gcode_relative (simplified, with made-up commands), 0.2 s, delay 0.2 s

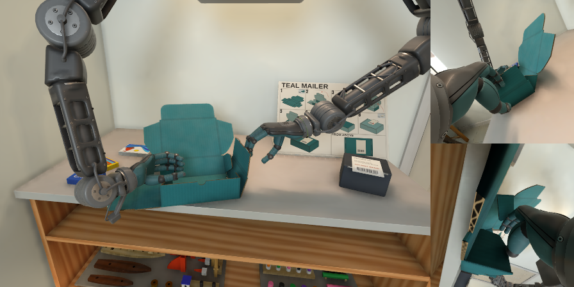R 143 -164 58, -34 93 -12, -94 -33 10, 38, tips 3 23 123, 21 75 125, 4 76 125, -12 77 121. L 68 50 99, 13 -49 -86, -22 84 -50, 45, tips 15 -17 124, 21 -77 125, 4 -77 126, -12 -78 122. Base. Camera 738 14 387, -92 -12 -36, -14 99 2

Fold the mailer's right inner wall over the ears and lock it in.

T1 G91 G1 X1.7 Y0.6 Z0.5 A0.0 B0.0 C0.0 S42.3
T1 M100 (thumb) -0.1 -1.1 0.4
T2 G91 G1 X-7.7 Y14.8 Z6.9 A3.1 B0.8 C3.2 S73.9
T2 M100 (middle) 0.5 -4.1 -0.3
